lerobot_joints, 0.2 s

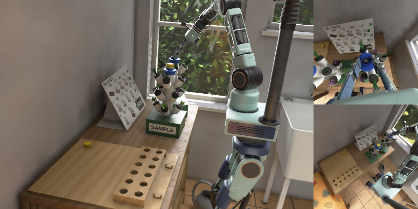R joints 43 25 -24 88 49 67 -94, 441 -418 381, 57 10 -82, 17 -98 -1, 38. Torso joints 439. Base. Camera 128 1473 790, 20 -91 -36, -97 -23 5
{"j1.pos": 42.6, "j2.pos": 25.3, "j3.pos": -24.5, "j4.pos": 88.3, "j5.pos": 49.1, "j6.pos": 66.8, "j7.pos": -93.9, "grip.pos": 28, "t1.pos": 438.6, "forward.pos": 0.0, "left.pos": 0.0, "turn_left.pos": 0.0}

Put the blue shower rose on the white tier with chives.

{"j1.pos": 42.6, "j2.pos": 25.3, "j3.pos": -24.5, "j4.pos": 88.3, "j5.pos": 49.1, "j6.pos": 66.8, "j7.pos": -93.9, "grip.pos": 39, "t1.pos": 438.6, "forward.pos": 0.0, "left.pos": 0.1, "turn_left.pos": 0.0}
